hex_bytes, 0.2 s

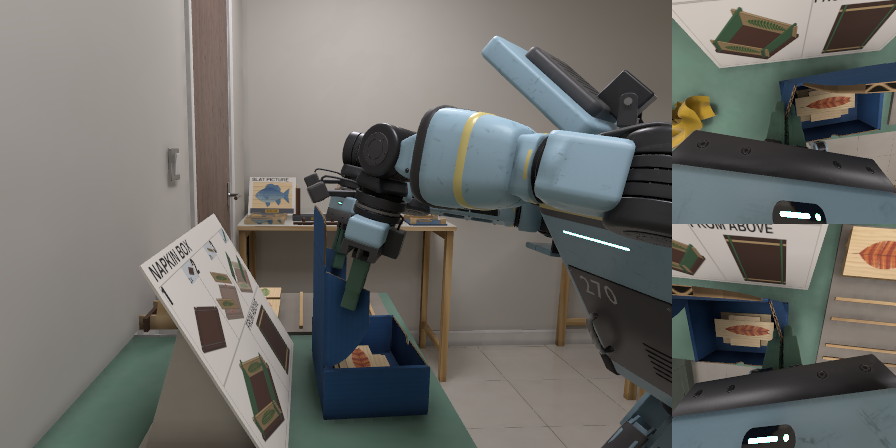R 4 205 883, -25 96 -10, -37 0 93, 2. L 24 205 653, -25 97 6, 26 1 96, 2. Base. Camera 387, 0 15 99, 100 -1 0

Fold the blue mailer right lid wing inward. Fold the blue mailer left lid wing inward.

7F17A680477D8269C6FFF7F685780387C83E62AFFF800800800
